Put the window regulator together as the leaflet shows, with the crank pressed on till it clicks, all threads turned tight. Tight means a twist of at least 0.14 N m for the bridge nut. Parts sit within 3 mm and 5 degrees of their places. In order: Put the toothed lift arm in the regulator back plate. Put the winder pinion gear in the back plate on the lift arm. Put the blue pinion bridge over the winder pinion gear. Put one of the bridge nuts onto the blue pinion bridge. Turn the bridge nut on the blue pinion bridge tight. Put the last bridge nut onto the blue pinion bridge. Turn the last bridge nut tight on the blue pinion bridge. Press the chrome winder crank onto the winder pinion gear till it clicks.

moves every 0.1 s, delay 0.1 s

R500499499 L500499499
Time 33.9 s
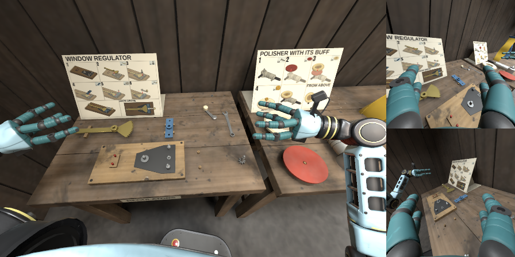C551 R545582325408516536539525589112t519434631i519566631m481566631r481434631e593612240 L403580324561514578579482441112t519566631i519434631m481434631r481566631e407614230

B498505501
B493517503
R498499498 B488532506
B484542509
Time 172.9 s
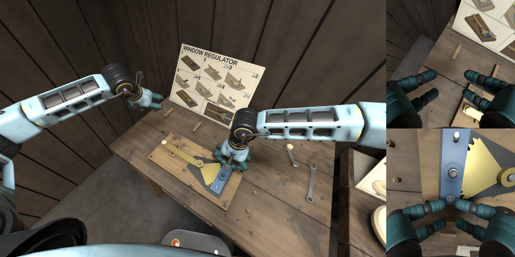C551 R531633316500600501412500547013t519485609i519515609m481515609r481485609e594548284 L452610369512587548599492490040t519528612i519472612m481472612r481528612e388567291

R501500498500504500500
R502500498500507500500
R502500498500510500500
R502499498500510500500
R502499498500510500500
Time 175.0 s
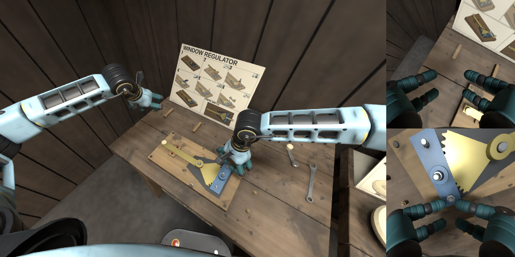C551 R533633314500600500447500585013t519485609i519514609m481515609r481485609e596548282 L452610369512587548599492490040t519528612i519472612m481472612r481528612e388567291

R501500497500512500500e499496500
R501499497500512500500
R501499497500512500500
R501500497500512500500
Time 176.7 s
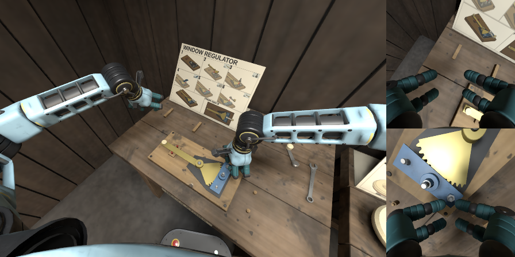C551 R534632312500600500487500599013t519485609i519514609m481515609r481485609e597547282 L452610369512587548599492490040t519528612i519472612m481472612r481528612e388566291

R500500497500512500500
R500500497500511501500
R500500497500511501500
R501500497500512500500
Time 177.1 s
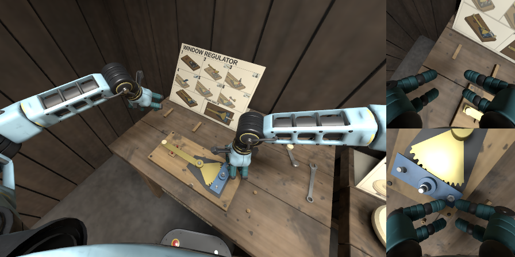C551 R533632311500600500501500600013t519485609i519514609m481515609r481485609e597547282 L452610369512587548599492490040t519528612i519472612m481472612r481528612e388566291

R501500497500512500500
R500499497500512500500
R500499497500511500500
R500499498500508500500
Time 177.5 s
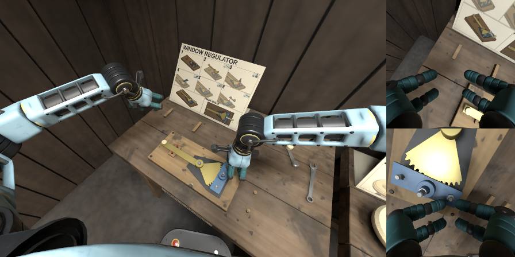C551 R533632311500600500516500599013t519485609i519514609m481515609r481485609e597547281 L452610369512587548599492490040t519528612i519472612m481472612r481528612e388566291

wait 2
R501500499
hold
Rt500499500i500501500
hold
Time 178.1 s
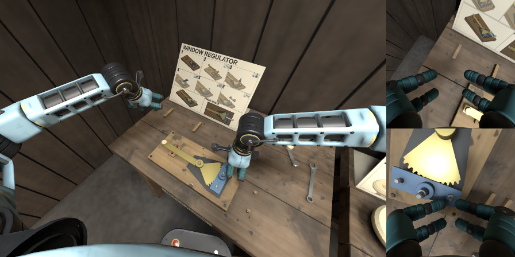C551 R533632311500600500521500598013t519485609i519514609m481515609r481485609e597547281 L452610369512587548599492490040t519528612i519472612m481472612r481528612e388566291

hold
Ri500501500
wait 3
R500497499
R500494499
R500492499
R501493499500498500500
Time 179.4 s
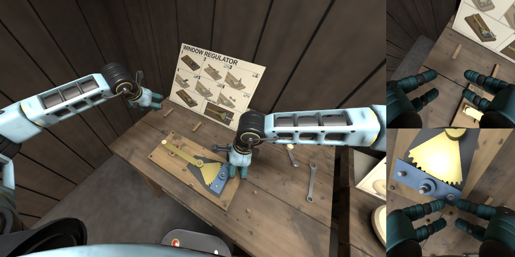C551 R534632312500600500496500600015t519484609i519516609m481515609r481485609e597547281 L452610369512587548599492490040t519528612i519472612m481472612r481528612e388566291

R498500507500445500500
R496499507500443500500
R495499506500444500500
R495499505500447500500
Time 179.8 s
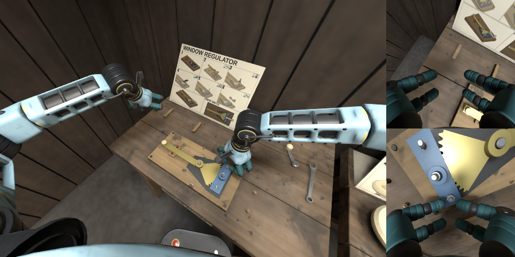C551 R532633315500600500434500575015t519484609i519516609m481515609r481485609e595548283 L452610369512587548599492490040t519528612i519472612m481472612r481528612e388567291

R496499503500460500500
R497499501500478500500
hold
hold
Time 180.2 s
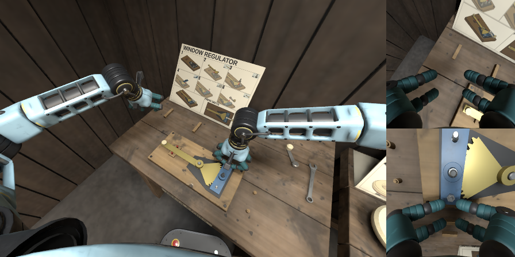C551 R531633316500600500412500548015t519484609i519516609m481515609r481485609e594549284 L452610369512587548599492490040t519528612i519472612m481472612r481528612e388567291

hold
R501500499501500500500e502504499
Re502505499
hold
hold
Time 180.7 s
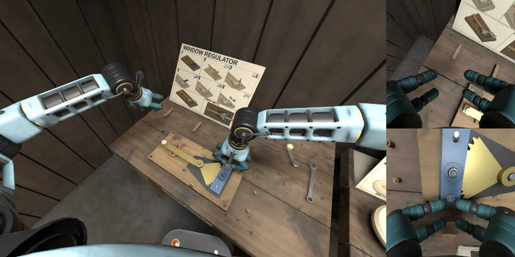C551 R531632316500600500412500547015t519484609i519516609m481515609r481485609e595549283 L452610369512587548599492490040t519528612i519472612m481472612r481528612e388566291

R500499499
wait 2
Rt500505500i500495500m500495500r500505500
hold
Rt500505500i500495500m500495500r500505500
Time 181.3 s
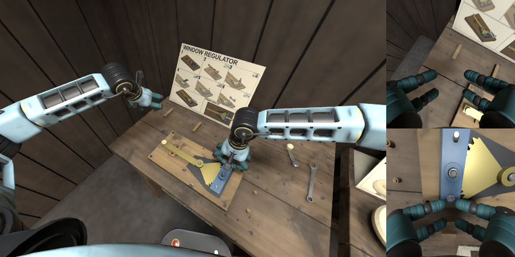C551 R531632316500600500412500547011t519487609i519514609m481513609r481487609e595549283 L452610369512587548599492490040t519528612i519472612m481472612r481528612e388566291

Rt500505500i500495500m500495500r500505500
Rt500505500i500495500m500495500r500505500
Rt500505500i500495500m500495500r500505500
Rt500502500i500497500m500498500r500502500
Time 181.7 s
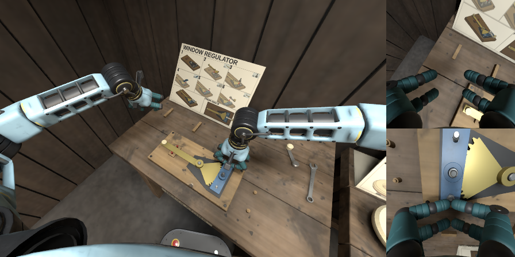C551 R531632316500600500412500547000t519493609i519508609m481507609r481493609e595549283 L452610369512587548599492490040t519528612i519472612m481472612r481528612e388566291

Rt500505497i500493495m500493495r500507495
Rt500503498i500496497m500496497r500504497
Rt500502498i500497498m500497498r500503498
Rt500501499
hold
Ri500498498r500502498
Rt500501499m500498498
hold
hold
Ri500498499
Rt500501499i500499499m500499499r500502499
hold
Rr500501499
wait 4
Rt500500499i500499499m500499499r500501499
Rt500496500i500503500m500503500r500497500
Rt500492500i500507500m500508500r500492500
Rt500491500i500508500m500508500r500491500
Rr500494500
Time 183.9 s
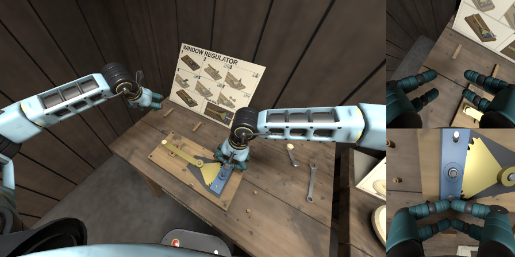C551 R531632316500600500412500547003t519490609i519509609m481509609r481491609e595549283 L452610369512587548599492490040t519528612i519472612m481472612r481528612e388566291

Rt500498500
hold
Ri500500501
Ri500499500
hold
Rm500499500
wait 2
Rt500504500i500495500m500495500r500505500
hold
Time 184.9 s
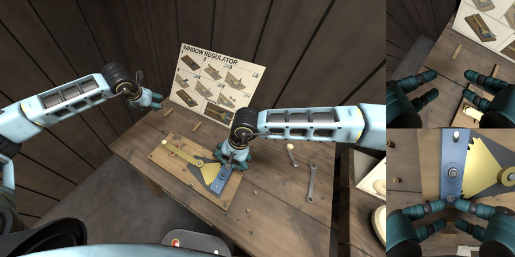C551 R531632316500600500412500547013t519485608i519514609m481514609r481485609e595549283 L452610369512587548599492490040t519528612i519472612m481472612r481528612e388566291

Rt500504500
Rt500504500i500495500m500495500r500505500
Rt500504500i500495500m500495500r500505500
Rt500504500i500495500r500505500
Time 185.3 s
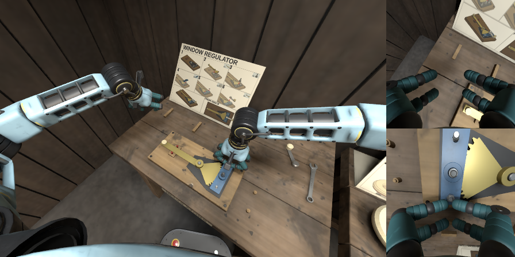C551 R531632316500600500412500547004t519490609i519509609m481510609r481490609e595549283 L452610369512587548599492490040t519528612i519472612m481472612r481528612e388566291

Rt500504500m500496500r500504500
Rt500502499i500497498m500497498r500503498
Rt500504497i500493495m500493495r500507495
Rt500501499i500497498m500497498r500503498
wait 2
Rr500502498
Rm500498498
Rt500501499
Ri500498498
hold
Rt500501499
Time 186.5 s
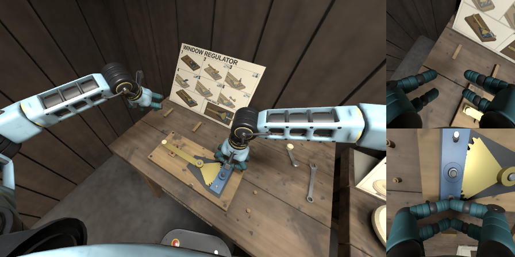C551 R531632316500600500412500547000t519493608i519506609m481506609r481493609e595549283 L452610369512587548599492490040t519528612i519472612m481472612r481528612e388566291

Rr500502498
hold
Ri500499499m500499499
Rr500501499
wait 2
Rt500499500i500499499m500499499r500501499
Rt500496501i500504500m500504500r500497500
Rt500493500i500508500m500508500r500492500
Rt500493500i500509500m500509500r500491500
hold
Rm500503500r500497500
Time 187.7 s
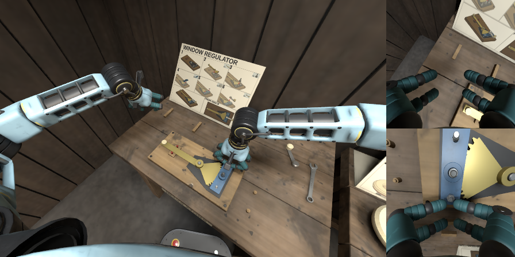C551 R531632316500600500412500547011t519486609i519513609m481514609r481486609e595549283 L452610369512587548599492490040t519528612i519472612m481472612r481528612e388566291

Ri500501500
hold
Rt500501500m500499500r500501500
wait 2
Rt500505500i500495500m500495500r500505500
hold
Rt500505500i500495500m500495500r500505500
Rt500505500i500495500m500495500r500505500
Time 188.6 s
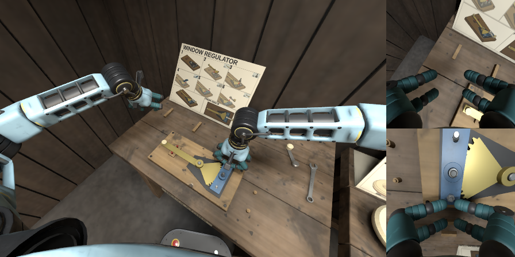C551 R531632316500600500412500547007t519489609i519512609m481512609r481488609e595549283 L452610369512587548599492490040t519528612i519472612m481472612r481528612e388566291

Rt500505500i500495500m500495500r500505500
Rt500505500i500495500m500495500r500505500
Rt500501499i500498499m500498499r500502499
Rt500504497i500494496m500494496r500506496
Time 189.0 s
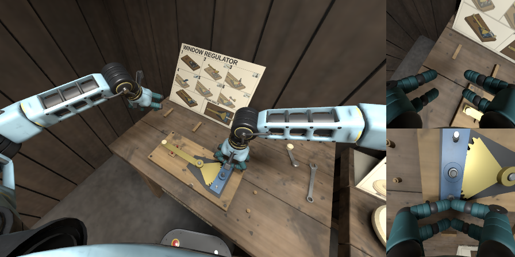C551 R531632316500600500412500547000t519494609i519507609m481506609r481493609e595549283 L452610369512587548599492490040t519528612i519472612m481472612r481528612e388566291

Rt500502499i500497498m500497498r500503498
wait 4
Rt500501499i500498498m500498499r500502499
hold
hold
hold
Rm500499498
Rr500501498
Rt500500499
hold
Ri500498498
Rt500501499
hold
Rr500502499
hold
Ri500499499
Rt500498500i500501500m500501500r500499500
Rt500494500i500506500m500505500r500494500
Rt500491501i500508501m500508501r500492501
Rr500493501
hold
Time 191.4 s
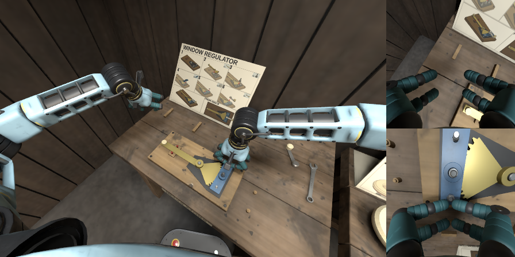C551 R531632316500600500412500547006t519489609i519511609m481510608r481489609e595549283 L452610369512587548599492490040t519528612i519472612m481472612r481528612e388566291

Rt500499500i500502500r500498500
hold
Rt500501500i500500499
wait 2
R501500498500503500500
R501500498500506500500
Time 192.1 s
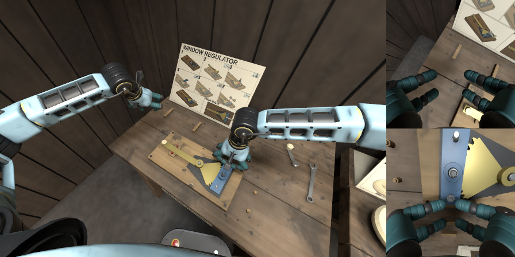C551 R531632316500600500412500548013t519486609i519515609m481515609r481485609e595549283 L452610369512587548599492490040t519528612i519472612m481472612r481528612e388566291

R502500498500509500500
R502499498500510500500
R502499498500510500500
R502499498500510500500
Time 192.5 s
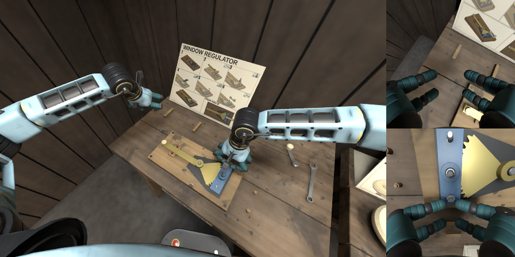C551 R532632315500600500418500557013t519486609i519515609m481515609r481485609e595549283 L452610369512587548599492490040t519528612i519472612m481472612r481528612e388566291

R502500498500510500500
R502500498500510500500
hold
hold
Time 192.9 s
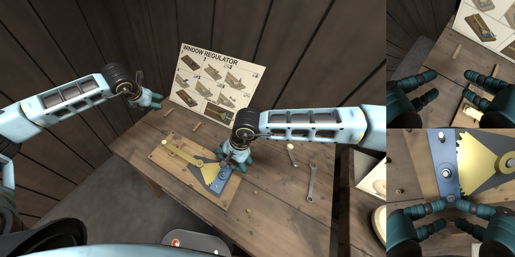C551 R532632315501600500426500567013t519486609i519515609m481515609r481485609e596549283 L452610369512587548599492490040t519528612i519472612m481472612r481528612e388566291

hold
hold
R501499499501504500500
R501499498501509500500
R502499497500512501500
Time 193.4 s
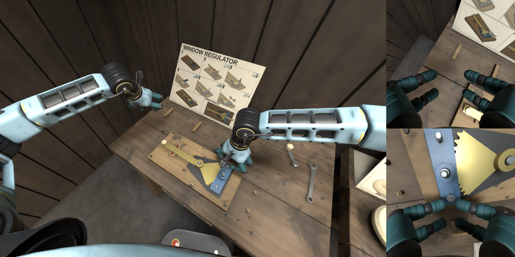C551 R532632315501600500428500569013t519486609i519515609m481515609r481485609e596549283 L452610369512587548599492490040t519528612i519472612m481472612r481528612e388566291

R502500497500512501500
R502500497500512500500
R501500498500512500500
R501499498500512500500
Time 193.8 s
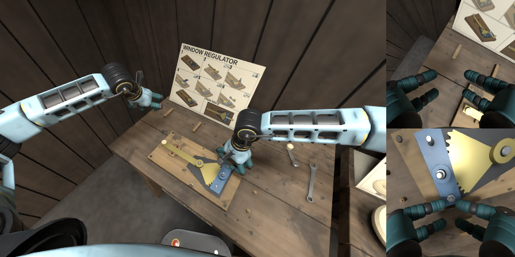C551 R533632314500600500439500579013t519486609i519515609m481515609r481485609e597549282 L452610369512587548599492490040t519528612i519472612m481472612r481528612e388566291

R501499497500512500500
R502500497500512500500
R502500497500512500500
R502500497500512500500
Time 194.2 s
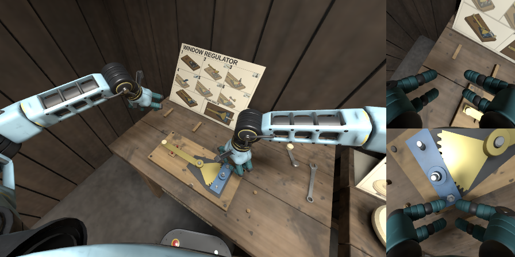C551 R533632314500600500453500588013t519486609i519515609m481515609r481485609e597550282 L452610369512587548599492490040t519528612i519472612m481472612r481528612e388566291

R501499497500512500500
R501499497500512500500
R501500497500512500500
R501500497500512500500
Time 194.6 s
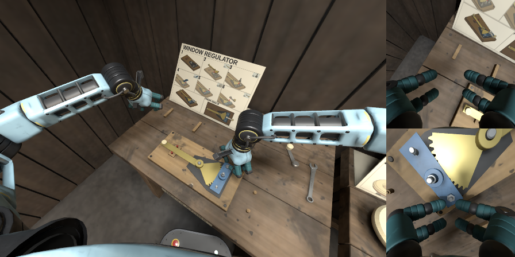C551 R533632313500600500465500594013t519486609i519515609m481515609r481485609e597550282 L452610369512587548599492490040t519528612i519472612m481472612r481528612e388566291

R501500497500511500500
R501499498500508500500
hold
hold
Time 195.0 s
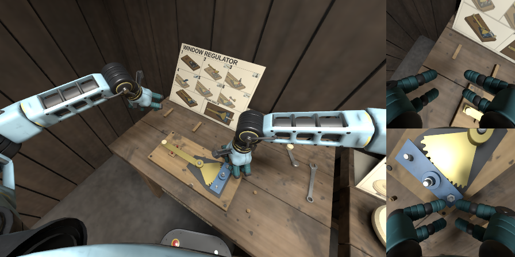C551 R534632313500600500477500597013t519486609i519515609m481515609r481485609e598550281 L452610369512587548599492490040t519528612i519472612m481472612r481528612e388566291

hold
R501500498501504500500
R501500498501508500500
R501500497500511500500
R500499497500512500500
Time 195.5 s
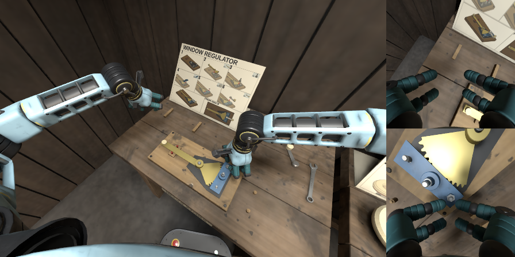C551 R534632312500600500481500598013t519486609i519515609m481515609r481485609e598550281 L452610369512587548599492490040t519528612i519472612m481472612r481528612e388566291

R500499497500512500500
R500500497500512500500
R501500497500512500500
R501500496500512500500e500498500
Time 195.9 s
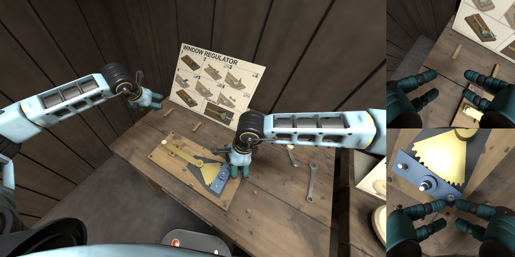C551 R534632312501600500496500600013t519486609i519515609m481515609r481485609e598550281 L452610369512587548599492490040t519528612i519472612m481472612r481528612e388566291

R500500497500511500500e500496500
R500499497500511500500
R499499497500512501500
R500499497500511501500
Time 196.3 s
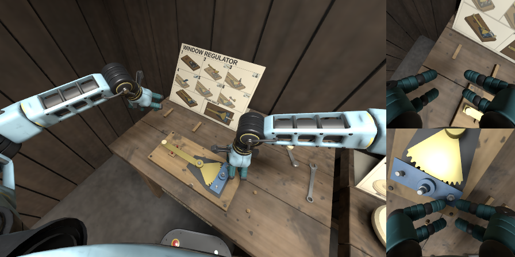C551 R534632311501600500510500599013t519486609i519515609m481515609r481485609e598549281 L452610369512587548599492490040t519528612i519472612m481472612r481528612e388566291

R500500498500508500500
hold
hold
hold
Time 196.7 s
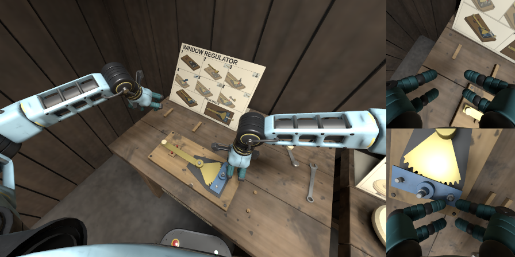C551 R533632311500600500521500598013t519486609i519515609m481515609r481485609e598549281 L452610369512587548599492490040t519528612i519472612m481472612r481528612e388566291

Rt500499500m500501500r500499500
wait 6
R501497499
R501494499
R501492499
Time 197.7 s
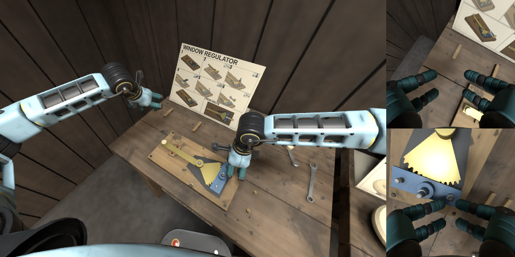C551 R534632311500600500521500598014t519485609i519515609m481516609r481484609e598549281 L452610369512587548599492490040t519528612i519472612m481472612r481528612e388566291

R500493499500498500500
R500501500500488500500
R499508503501476501500
R499509505501462501500
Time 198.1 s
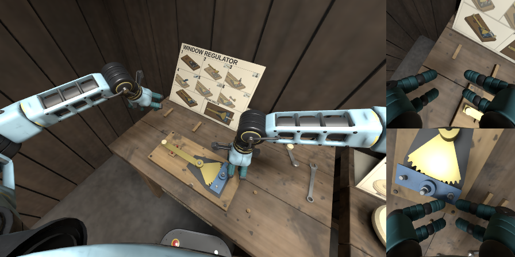C551 R533630311500600500513500599014t519485609i519515609m481516609r481484609e599548281 L452610369512587548599492490040t519528612i519472612m481472612r481528612e388566291

R499504507500451500500
R498500507500445500500
R496499507500443500500e492498506
R495499506501444500500
